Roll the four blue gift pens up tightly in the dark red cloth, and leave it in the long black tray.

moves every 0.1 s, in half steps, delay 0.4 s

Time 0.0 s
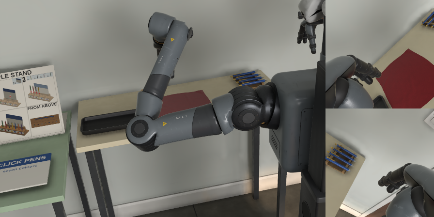C529 R625642607501600500495500600096t517487622i529606624m506607625r482607621e702628548 L494640577500600499504499400096t517513622i529394623m506393625r482393621e472650489

hold
B503500505
B509500518
L498502501 B517501536
R496502505 B525501552
R491502505 L495504503 B531502562
L496502500 B533502566
B532502565
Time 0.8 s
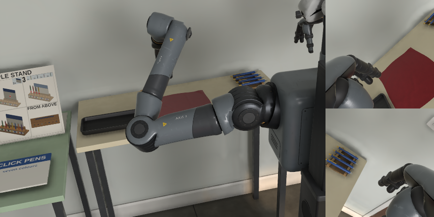C529 R621642609500600500492500600096t517487622i529606624m506607625r482607621e700628551 L490639576500600499507499400096t517513622i529394623m506393625r482393621e472650488

B530502558
B525501548
B517501533
R503498498 L503498501 B508500515
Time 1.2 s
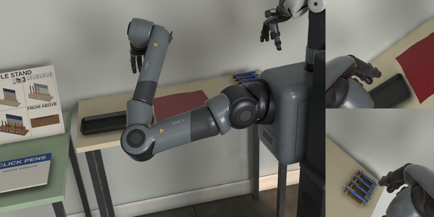C529 R591643625501600500473501596096t517487622i529606623m506607625r482607621e682628581 L470640567501600499526499403096t517513622i529394623m506393625r482393621e469650477

R510496496 L507496500
R510496496
R503500498
hold
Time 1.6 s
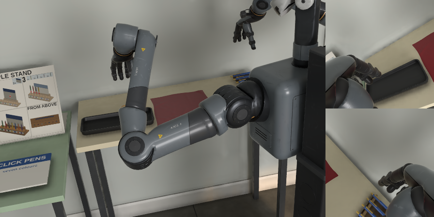C529 R569643632501600500461501592096t517487622i529606623m506607625r482607621e663628603 L456640558501600499538499408096t517513622i529394623m506393625r482393621e468651468

R497502502
hold
hold
hold
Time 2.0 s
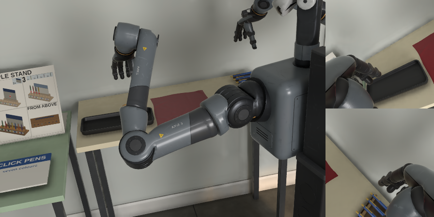C529 R571642632501600500461500592096t517487622i529606623m506607625r482607621e663628603 L458639559501600499538499408096t517513622i529394623m506393625r482393621e468650468

hold
hold
hold
Rr501487501
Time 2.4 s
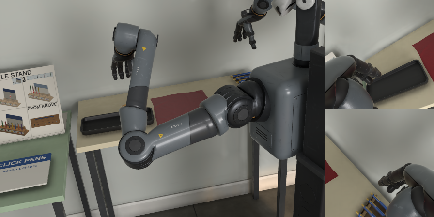C529 R570642632501600500461500592096t517487622i529606623m506607625r482607621e663628603 L458640559501600499538499408096t517513622i529394623m506393625r482393621e468650468

Rr503461495
Rr505440469
Rr504449452
Rr501475453
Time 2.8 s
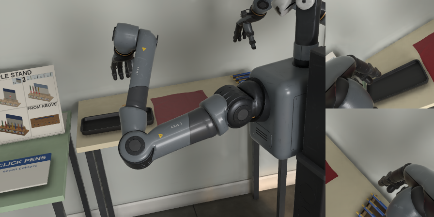C529 R570642632501600500461500592096t517487622i529606623m506607625r482606621e663628603 L457640559501600499538499408096t517513622i529394623m506393625r482393621e468650468

Rr500495474
Rr500500491
Rr500500498
hold
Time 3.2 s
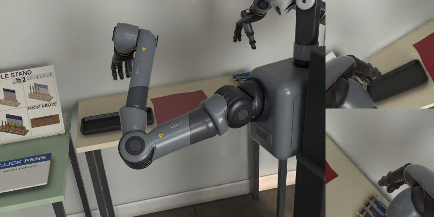C529 R570642632501600500461500592096t517487622i529606623m506607625r487542584e663628603 L457640559501600499538499408096t517513622i529394623m506393625r482393621e468650468

Lr501513502
Lr504545493
Lr505560469
Lr503548451
Lr501522455
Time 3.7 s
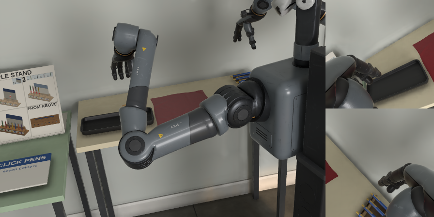C529 R570642632501600500461500592096t517487622i529606623m506607625r487540567e663628603 L457640559501600499538499408096t517513622i529394623m506393625r482393621e468650468

hold
hold
R504504502t500501500i500499500m500499500 L499504503500502500500t500499500i500501500m500501500r500500497
R507510503503502501500t500506502i499494501m500493500 L499508506500506500500t500494502i499506501m500507500
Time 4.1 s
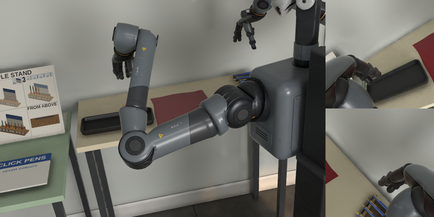C529 R570642632501600500461500592096t517487622i529606623m506607625r487540567e663628603 L457640559501600499538499408096t517513622i529394623m506393625r487458583e468650468

R512514504t500512502i499489501m500488500 L499512510500510500500t500488502i499511501m500512500
R516518507503502501500t500514502i499486501m500488500 L498516513498512501500t500486502i499514501m500512500
R517522508506504501500t500511500i499488500m500488500 L497520514498512501500t500489500i499512500m500512500
R520524509506504501500t500509499i499489500m500488500 L495522515497514499500t500491499i499511500m500512500
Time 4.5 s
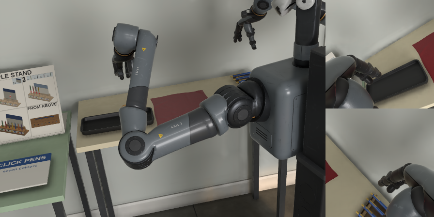C529 R570643632501600500461500592096t517487622i529606624m506607625r487540567e663628603 L457640559501600499538499407096t517513622i529394624m506393625r487460568e468650468

R522528510506504501500t500508499i499489500m500488500 L495526519497518499500t500492499i499511500m500512500
R523532511507504503500t500511500i499488500m500488500 L495530522498520501500t500489500i499512500m500512500
R526534512507504503500t500512500i499488500m500488500 L495532522500522500500t500488500i499512500m500512500
R527534514507506503500t500511500i499488500m500488500 L495532522498522501500t500489500i499507500m500511500
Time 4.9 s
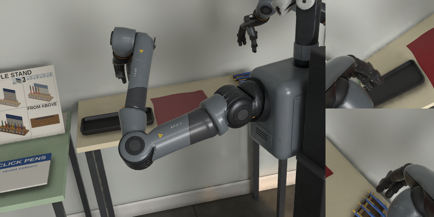C529 R574647634500600504463497593070t517503624i527589625m506591625r487540567e667629601 L457644562500600498528498404070t517497624i527411625m506409625r487460567e468651469

R527536514508506502500t500510500m500488500 L493532523498522501500t500490500i499505500m500505500
R526536512508506502500t500509500i499494500m500495500 L494532525498522501500t500499500
R527536514507506503500t500502500i500498500m500499500 L496532524497522499500t501489498i499509498m500507498r500500498
R529534513507506503500t500507498i499493498m500495498r500500498 L495532522497522499500t500498500i500501500m500502500r500500499
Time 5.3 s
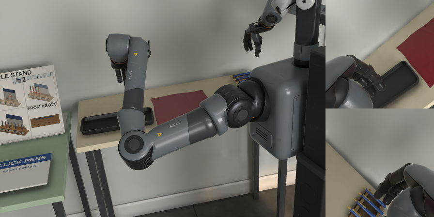C529 R579654637498600508466492594043t517516624i526574625m506575625r487540567e674631597 L456651567500600496513496401043t517484624i526426625m506425625r487460567e468652470

R529536513508504502500t500501500i500499500m500498500r500500499 L493532523498522501500t500492499i500504499m500504499
R527536514508504502500t500503500i500498500m500498500 L496532524500522500500t499502501i500497501m500498501r500500501
R526534512507506503500t501513497i500494498m500495498r500500499 L495532522500520500500
R525532513507506503500t500500501i500501500m500499500r500500501 L495530522498520501500
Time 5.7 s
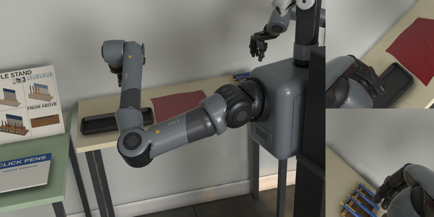C529 R585662640496599514471486595027t517524624i525567625m506568625r487540567e681632593 L454658572499600494496494400027t518475623i525433624m506431624r487460566e467652474

R522530510506504501500t500507498i500498499m500497499r500500499 L495526519498518501500t500502500
R520526509506504501500t499495502i500505502m500503502r500500501 L496524517498516501500
R517522508506504501500i500503501 L497522514498514501500
R516518507506502501500m500503501 L497518511500512500500
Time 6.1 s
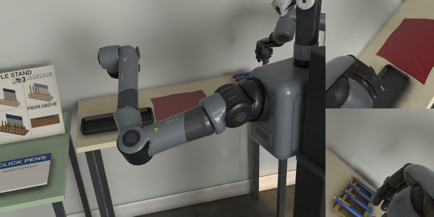C529 R591670643495598520475480595013t517532622i525561623m506563623r487540566e687632588 L453665577498600493479493402028t517475624i526431625m506431625r487460566e466653478

R512516504503502501500t500498500 L497512511500510500500
R509512504503502501500 L498510508500506500500
L498506504500504500500
L500502500
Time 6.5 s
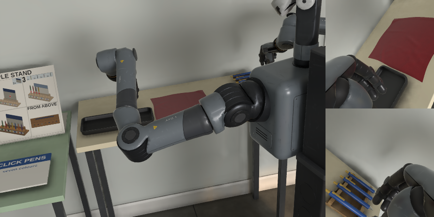C529 R595676645495597524478476594020t517529624i525565625m506565625r487540566e690632585 L452670580497600492468491406030t517477624i526430625m506430625r487460566e466654483

hold
R500500500
R498504504
R486520516
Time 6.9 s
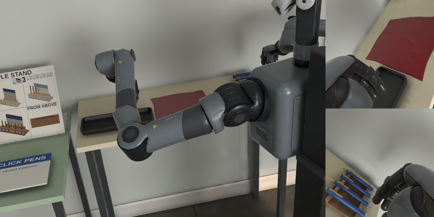C529 R597678646495597526479474594021t517528623i525566625m506566625r487540567e691632583 L452672582497600492463491407030t517477624i526430625m506430625r487460566e466654485

R469538531
R456558546
R449568555
R456568546
R469562531
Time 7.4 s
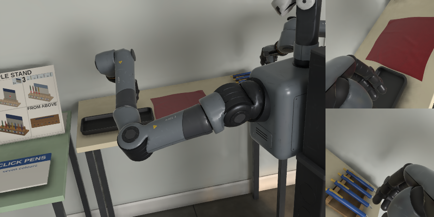C529 R596679647495597525479474594021t517528623i525566625m506566625r487540567e690634585 L452672582497600492463492407030t517477624i526430625m506430625r487460566e466654485

R485548514501502502500
R496534505
R501518502 L501500502
R502506499 L501500502
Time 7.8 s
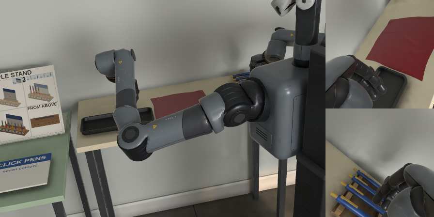C529 R585693657495597525479475594021t517528623i525566625m506566625r487540567e679646592 L452672582497600492463491407030t517477624i526430625m506430625r487460566e466654485

hold
R500500500
Rt500503500i500497500m500497500
Rt500505500i499495500m500495500 L499500498
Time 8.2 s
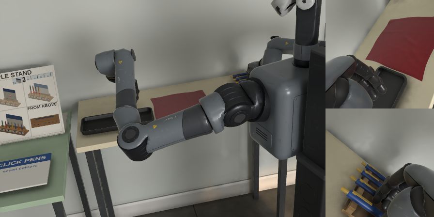C529 R584701659494597525480474594021t517528623i525566625m506566625r487540567e676650593 L452672582497600492463491407030t517477624i526430625m506430625r487460566e466654485

Rt501500500i499494500m500495500
Rt500499500i499494500m500495500
Rt500498500i499494500m500499500
hold
Rt500505499i500498499m500498499
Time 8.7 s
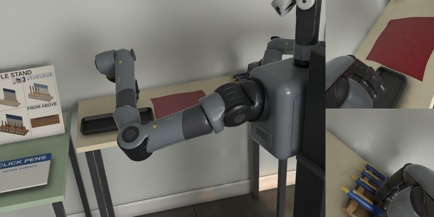C529 R584701659494597525480474594017t517530624i525563625m506563625r487540567e676650593 L452672582497600492463492407030t517477624i526430625m506430625r487460566e466654485

Rt501510498i500497498m500496498r500500497
Rt501512497i500496498m500495498
Rt501507498i500496498m500497499r500500497
Rt501505499r500500497
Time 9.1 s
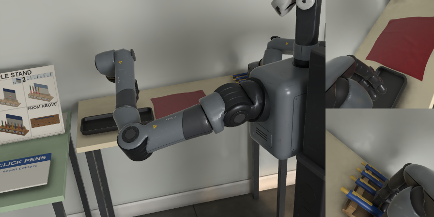C529 R584701659494597525480474594015t517528624i524558626m506560625r487540567e676650593 L452672582497600492463492407030t517477624i526430625m506430625r487460566e466654485

Rt501505499i500496499m500497499r500500497
Rt501507498r500500497
Rt501508498i500495499m500497499r500500497
Rt501509498m500496499
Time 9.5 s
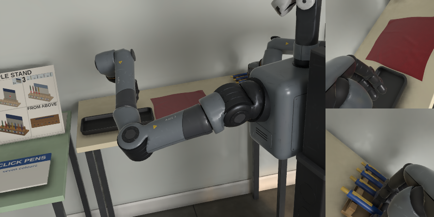C529 R584701659494597525480474594008t517533623i524557624m506558624r487540564e676650593 L452672582497600492463492407030t517477624i526430625m506430625r487460566e466654485

hold
R500496500r500501498
R497480499
R491458496
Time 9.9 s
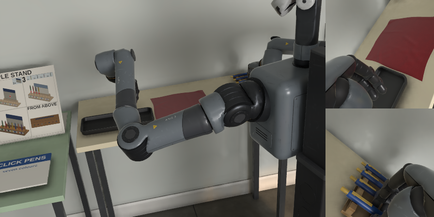C529 R584701659494597525480474594008t517533623i524557624m506558624r487540560e676650593 L452672582497600492463492407030t517477624i526430625m506430625r487460566e466654485

R467444488i500494498m500496498r500501499e479494515
R439444477499500498500e453504527
R408464465497502499500e428516535 L500500500
R388486459497504499500e404522538
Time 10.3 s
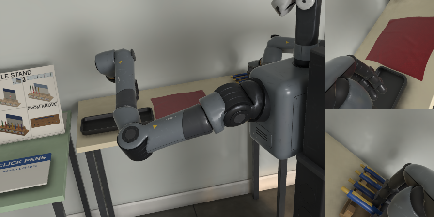C529 R583698659494597525480474594008t517533623i524557625m506557624r487541557e676650593 L452672582497600492463491407030t517477624i526430625m506430625r487460566e466654485

R380500454e389524533
R376500452497502499500e384502529
R377500449497502499500e381466528
R378498451498504501500e377442522
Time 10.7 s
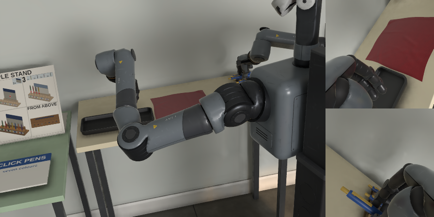C529 R568689653495597524480475595007t517533623i524557625m506557624r487542557e667650599 L452672582496600492463491407030t517477624i526430625m506430625r487460566e466654485

R379498452498504501500e376440508
R379498452e374444493
R382498453497502499500e373456477
R383500455e375468462
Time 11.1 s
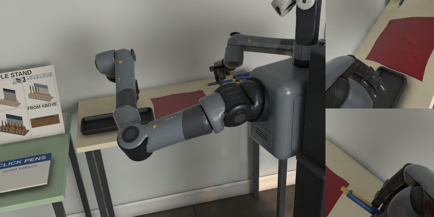C529 R541689642496597523482477596007t517533623i524557625m506557624r487542557e641650606 L452672582496600492463491407030t517477624i526430625m506430625r487460566e466654485

R394512462498502501500e388486452
R414528471498502501500e411490451
R449544489e439492462
R482550509e478502483
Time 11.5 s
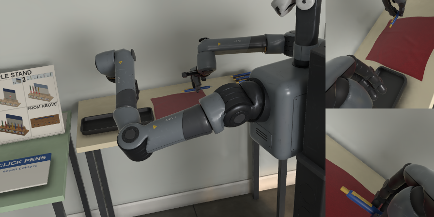C529 R514689632497598521485479596007t517533623i524557625m506557624r487542557e613638604 L452672582496600492463491407030t517477624i526430625m506430625r487460566e466655485

R502534511
hold
R501500502
hold
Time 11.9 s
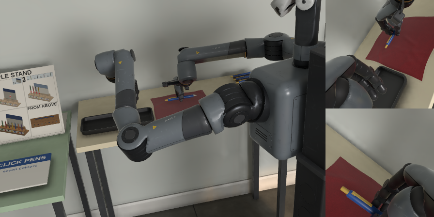C529 R499696627498598521486479597007t517533623i524557625m506557624r487542557e593635594 L452672582497600492463492407030t517477624i526430625m506430625r487460566e466655485

hold
R500508500
R502516499
R501520497
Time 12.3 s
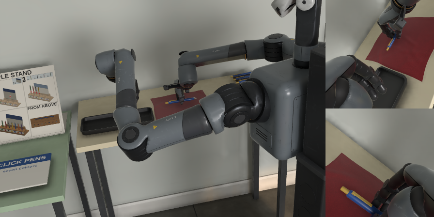C529 R499699629497598521486479597007t517533623i524557625m506557624r487542557e592636594 L452672582497600492463492407030t517477624i526430625m506430625r487460566e465655485

R499518498
R499510498
hold
hold
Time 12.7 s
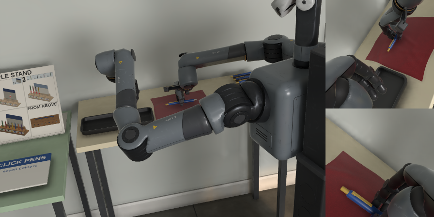C529 R499701628497598521486479597007t517533623i524557625m506557624r487542557e592637593 L452672582497600492463491407030t517477624i526430625m506430625r487460566e465655485

R500500500t501509497m500495498r500501500
R500496500t501506498i500497499m500498499r500500502
Rt500499500i500504500m500504500r500499505
R500494500t500496500i501508500m500508500r500498509
R503476501t500495501i501508500m500508501
R507456503r500499505
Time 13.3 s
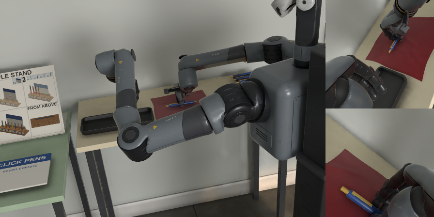C529 R499703628497598521486479597007t517533623i524557625m506557624r486542557e591638593 L452672582497600492463492407030t517477624i526430625m506430625r487460566e465655485

R522438510m500502500
R543432520501498502500
R573452535
R600478549502498499500
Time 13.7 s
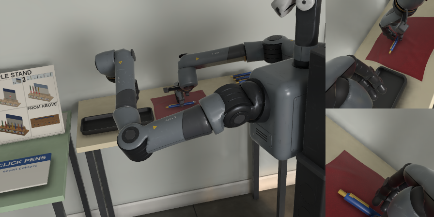C529 R499700628497598521486479597017t517530623i525563625m506564624r487540565e592636593 L452672582497600492463492407030t517477624i526430625m506430625r487460566e465655485

R612496553502498499500e611494542
R612502553 L501500502
R611504551500498500500
R610504552502496499500 L499500498
